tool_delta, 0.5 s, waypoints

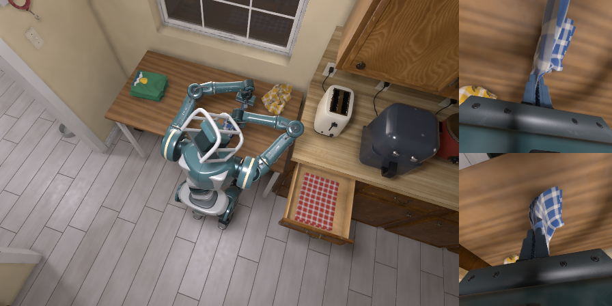R 67 1291 783, 1 96 28, -94 -9 34, 4. L 113 1300 917, -9 100 -2, -94 -8 33, 4. Base. Camera 2278, 2 91 42, 100 -2 0

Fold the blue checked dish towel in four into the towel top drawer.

R481549460503500499502 L494550455503501500499 B500500500
